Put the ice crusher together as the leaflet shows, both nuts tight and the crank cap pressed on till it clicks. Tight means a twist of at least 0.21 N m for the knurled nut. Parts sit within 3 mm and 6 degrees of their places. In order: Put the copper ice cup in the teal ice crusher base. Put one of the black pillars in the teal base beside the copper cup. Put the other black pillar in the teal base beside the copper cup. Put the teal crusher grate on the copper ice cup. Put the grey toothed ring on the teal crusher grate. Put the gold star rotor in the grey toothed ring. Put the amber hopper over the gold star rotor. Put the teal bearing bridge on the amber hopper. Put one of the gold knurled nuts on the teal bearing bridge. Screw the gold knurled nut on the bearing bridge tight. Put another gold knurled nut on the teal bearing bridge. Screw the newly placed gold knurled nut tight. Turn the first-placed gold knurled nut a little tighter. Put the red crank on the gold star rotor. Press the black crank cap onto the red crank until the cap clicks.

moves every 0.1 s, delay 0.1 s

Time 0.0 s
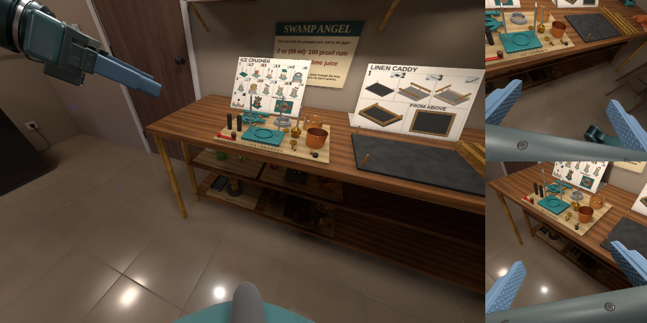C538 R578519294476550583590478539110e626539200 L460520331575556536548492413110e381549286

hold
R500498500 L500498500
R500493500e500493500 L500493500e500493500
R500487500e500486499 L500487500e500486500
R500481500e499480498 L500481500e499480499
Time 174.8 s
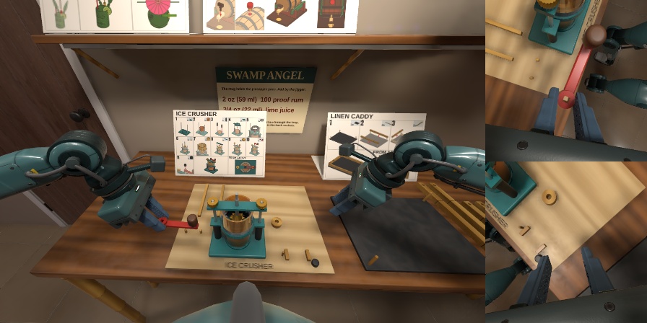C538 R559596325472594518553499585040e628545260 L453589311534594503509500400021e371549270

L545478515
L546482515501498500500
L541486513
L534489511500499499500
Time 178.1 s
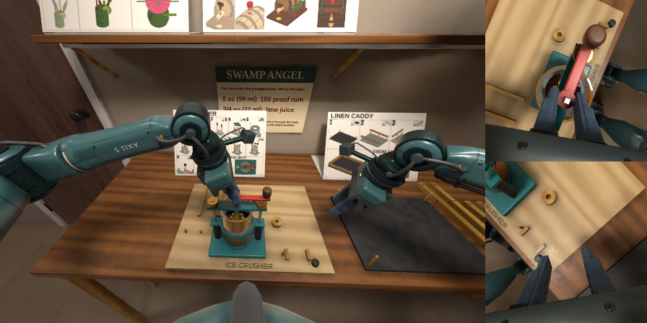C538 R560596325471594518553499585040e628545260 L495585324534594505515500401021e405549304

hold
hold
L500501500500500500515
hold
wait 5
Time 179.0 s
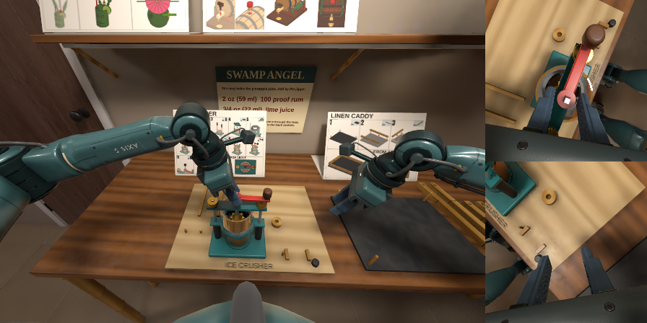C538 R560596325471594518553500585040e628545260 L495585324534594505515500401034e404549304

hold
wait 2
R498508494 L496489500
R495518488 L491480500
R493528481 L486480500500497500500
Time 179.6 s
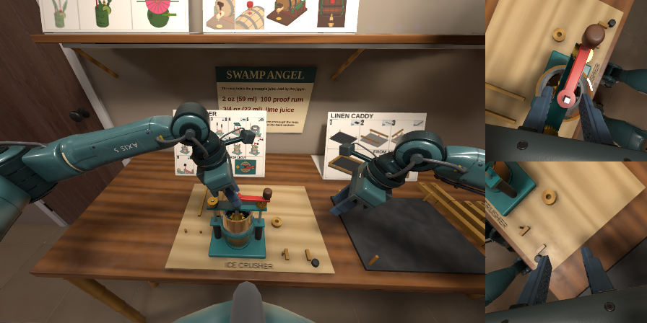C538 R559597325471594519553499585040e628545260 L494583324534594505515500401036e404548304

R492533477 L482488502500494500500
R491537474e502506492 L477498504500489500500
R490538473e501504495 L471505506500485500500
R491536474e500507496 L467508507500483500500
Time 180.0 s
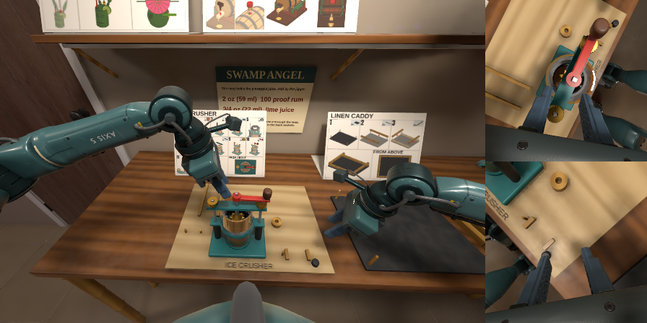C538 R556610315471594518553500585040e629548256 L487578325534594509523501403036e398546301

R492532477 L466509508500483500500
R494526481 L466509508499482500500
R495518487 L466509508499482500500
R498509494 L465509507500482501500e480498479
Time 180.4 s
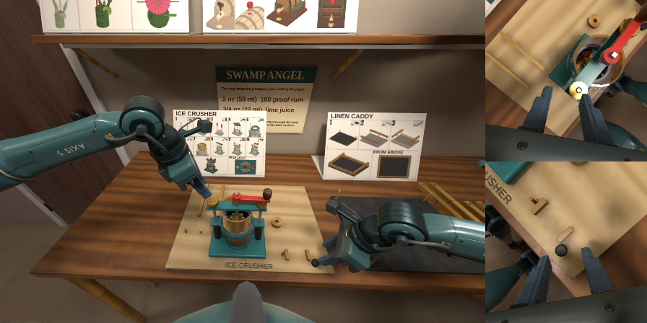C538 R552624306471594519553500585040e629551255 L472582328531594516547500412036e388547293

L465509507500482501500
R500500500 L465508507500482500500
L465508507500482500500
L465509508500482500500
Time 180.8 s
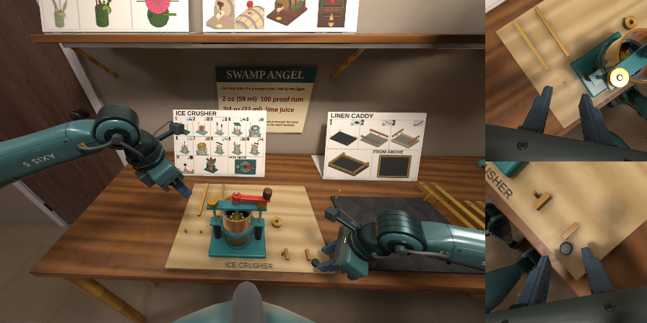C538 R552626304471594519553500585040e629552255 L458585331525594524569500427036e379547283

L465509508500482500500
L465509507500482500500
L465509507500482501500
L465509507500482501500
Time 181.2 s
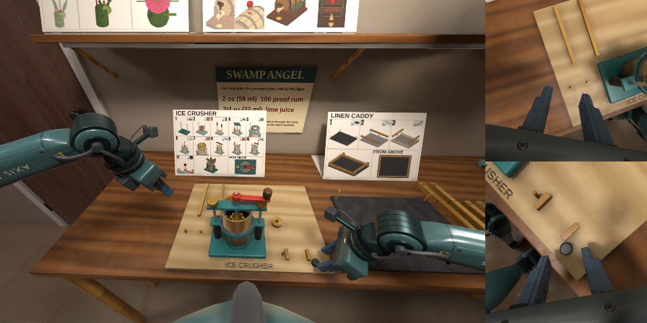C538 R551626304471594518553500585040e629552255 L443589335519594530585499448036e373548274

L465509507500483500500
L466508506500483500500
L467507506500484500500
L475506505500487500500
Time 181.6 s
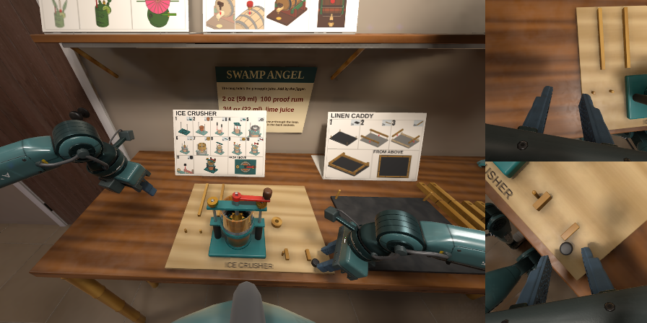C538 R552626304471594518553500585040e629552255 L428593338510594533596500472036e370548267

L483504504500491500500
L491502502500495501500
L497501500
hold
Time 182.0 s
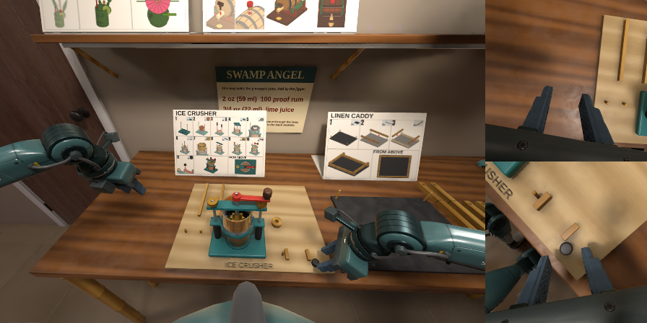C538 R551626304471594518553500585040e629552255 L420594339505594534599500486036e368548264

hold
R498506501
R496512502
R496515503
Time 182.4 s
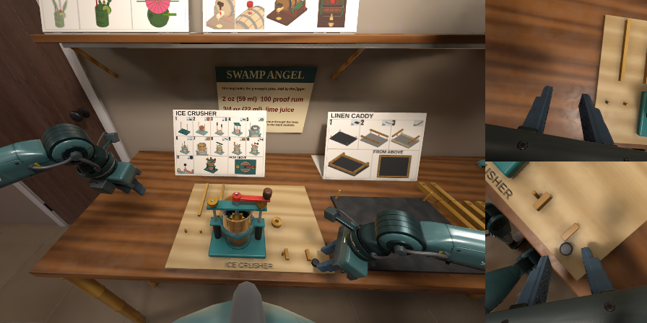C538 R551627304471594519553500585040e629552256 L420594339505594534599500486036e368548264

R496514503
R496513502
R497511502
R498506501
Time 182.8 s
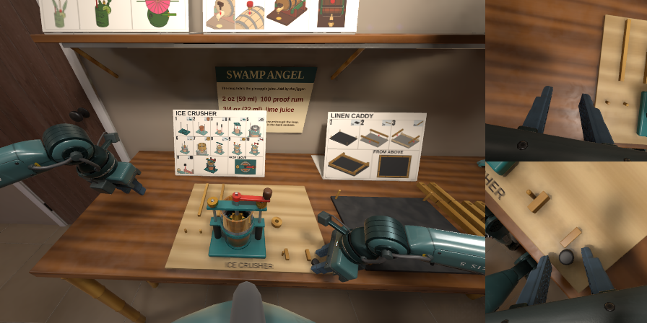C538 R549633305471594518553500585040e627555259 L420594339505594534599500486036e368548264

hold
hold
R500500500500500500460
hold
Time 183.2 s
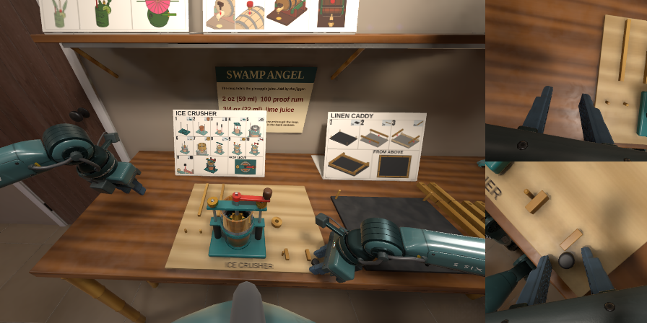C538 R549634305471594518553500585040e627556260 L420594339505594534599500486036e368548264

hold
hold
hold
hold
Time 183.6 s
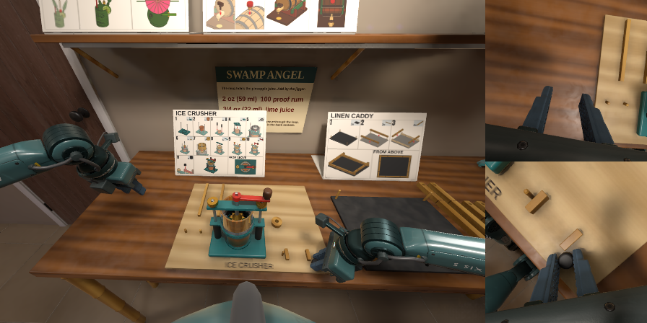C538 R549634305471594518553500585019e627556260 L420594339505594534599500486036e368548264

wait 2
R500488500
R500474500
R500460500
R499452500
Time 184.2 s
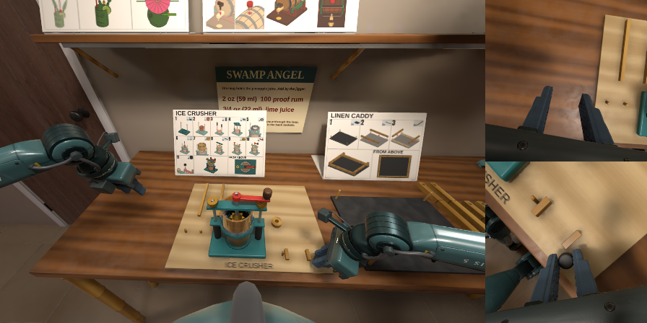C538 R549627305471594519553500585019e627554259 L420594339505594534599500486036e368548264

R499448500e505480494
R499447499
R499447499
R499447500
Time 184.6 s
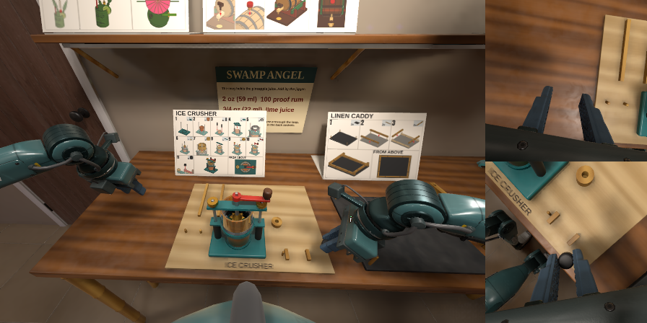C538 R549605305471594519553499585019e629547256 L420595339505594534599500486036e368548264

R495447502
R488450504500501501500
R477457508500503500500
R466466512499504500500e478482546
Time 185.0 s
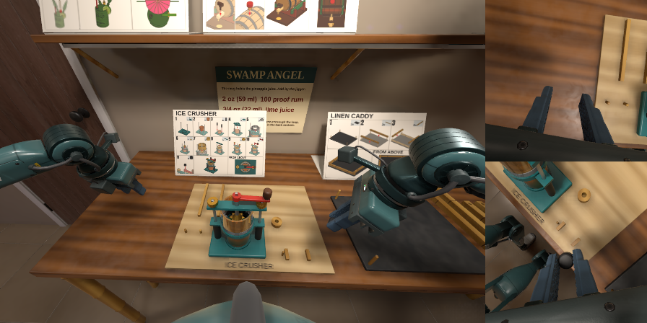C538 R546583307471594520554499584019e628541258 L420595339505594534599500486036e368548264

R456478515499505500500
R452487516500507500500
R450493517501507500500
R451494517501507501500
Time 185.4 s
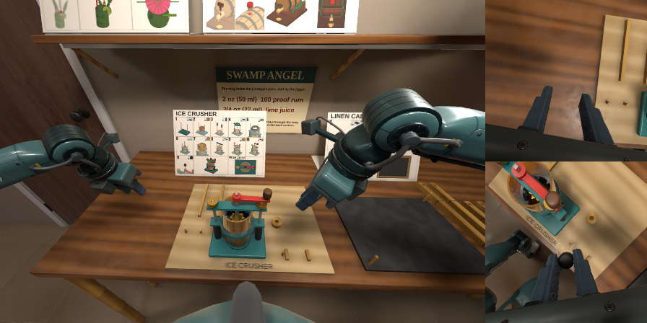C538 R527575313474594521561499579019e617535280 L420595339505594534599500486036e368548264

R455495515500506501500
R461496513500506501500
R468497512501505500500
R473498510501504500500
